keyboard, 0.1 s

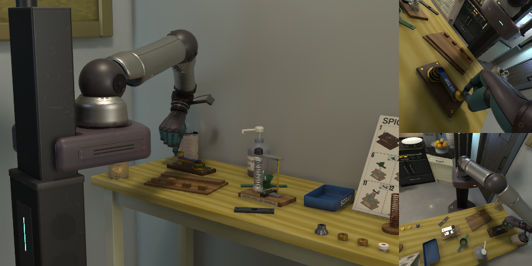R -78 453 1969, -2 100 0, -35 -1 -94, 0, tips 12 51 117, 17 53 123, 7 45 63, -10 43 56, -22 42 51. Base. Camera 1281, 0 19 98, 100 0 0

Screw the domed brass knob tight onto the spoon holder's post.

> thumb 0 -2 0 index 0 3 2
